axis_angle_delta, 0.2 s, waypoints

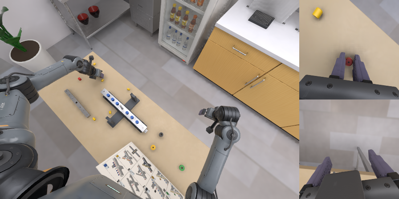R 520 -214 964, 21 0 -98, 0 -100 0, 94. L 508 588 869, 33 9 -94, 25 -97 0, 22. Base. Head 26 69. Camera 210 25 1686, 33 16 -93, 44 -90 0

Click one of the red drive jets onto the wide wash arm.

right position: 0.0 0.0 0.0
left position: 0.0 0.0 0.0; gripper: 0.0
base: 0.0 0.0 0.0
